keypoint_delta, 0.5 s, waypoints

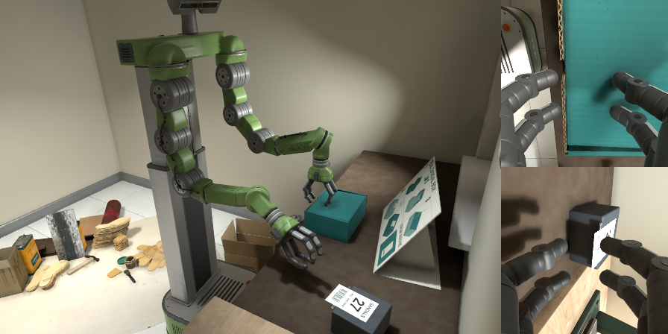R 149 659 805, 60 48 -64, 40 -87 -28, 29, tips 18 -23 146, 18 23 146, -18 23 146, -18 -23 146. L 243 669 1173, 1 100 -1, 84 -2 -54, 50, tips 18 33 146, 18 -33 146, -18 -32 147, -18 34 145. Base. Camera 768, -2 40 92, 100 5 0

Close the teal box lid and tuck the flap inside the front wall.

R515525410512501513506509510t500500500i500500500m500500500r500500500 L499507501501501499494499504t500500500i500500500m500500500r500499501 B500500500
